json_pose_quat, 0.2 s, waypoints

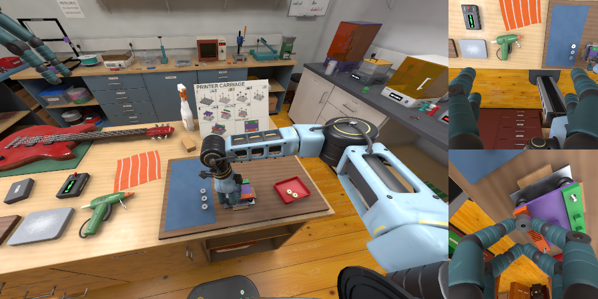R 379 -90 954, -13 -26 -96, 88 -47 0, 15, tips 18 -15 130, 19 16 130, -19 6 127, -19 -6 127. L 476 304 1351, 0 0 -100, 0 -100 0, 112, tips 19 66 131, 19 -66 131, -19 -66 131, -19 66 131. Base. Head -10 45. Camera 134 -13 1447, 69 -12 -71, -17 -98 0
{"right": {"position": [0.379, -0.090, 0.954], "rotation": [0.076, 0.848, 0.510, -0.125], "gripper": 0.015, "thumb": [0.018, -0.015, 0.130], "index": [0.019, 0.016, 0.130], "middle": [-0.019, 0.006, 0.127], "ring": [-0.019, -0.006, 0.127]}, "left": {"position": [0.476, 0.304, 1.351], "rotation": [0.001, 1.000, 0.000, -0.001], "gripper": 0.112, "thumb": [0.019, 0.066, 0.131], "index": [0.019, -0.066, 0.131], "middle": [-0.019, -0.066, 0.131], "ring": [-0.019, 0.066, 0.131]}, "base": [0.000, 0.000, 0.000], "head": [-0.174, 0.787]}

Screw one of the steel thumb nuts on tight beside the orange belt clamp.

{"right": {"position": [0.373, -0.083, 0.954], "rotation": [0.033, 0.965, 0.219, -0.143], "gripper": 0.000, "thumb": [0.018, -0.002, 0.125], "index": [0.020, -0.004, 0.121], "middle": [-0.019, -0.004, 0.122], "ring": [-0.019, 0.004, 0.123]}}
